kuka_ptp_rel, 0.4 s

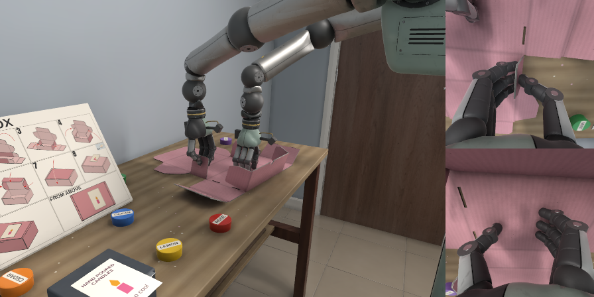R joints 77 3 -116 68 -60 -2 59, 522 -8 20, 0 1 -100, -13 99 1, 60, tips 0 -41 145, 23 40 146, 0 37 146, -23 36 146. L joints 74 -1 -106 25 -74 11 29, 629 123 57, -10 -1 -99, -1 100 -1, 0, tips 0 5 141, 23 -10 145, 0 -10 145, -23 -9 145. Torso joints 846. Base. Camera -56 865 423, 59 -75 -30, -78 -63 2

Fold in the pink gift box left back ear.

R: PTP_REL {A1 0.15, A2 0.21, A3 0.10, A4 0.47, A5 -0.08, A6 -0.14, A7 0.18}
R: GRIP(65.3)
R: SET_thumb({thumb_x 0.0, thumb_y 1.1, thumb_z -0.2})
R: SET_index({index_x 0.0, index_y -2.0, index_z 0.3})
R: SET_middle({middle_x 0.0, middle_y 0.5, middle_z 1.0})
R: SET_ring({ring_x 0.0, ring_y 2.2, ring_z 1.0})
L: PTP_REL {A1 -0.31, A2 15.48, A3 10.91, A4 30.28, A5 1.23, A6 -17.52, A7 10.87}
L: SET_thumb({thumb_x 0.0, thumb_y -2.0, thumb_z -2.9})
L: SET_index({index_x 0.0, index_y -1.7, index_z 1.0})
L: SET_middle({middle_x 0.0, middle_y -1.8, middle_z 1.0})
L: SET_ring({ring_x 0.0, ring_y -1.7, ring_z 0.8})
SET_torso({t1 -1.0})
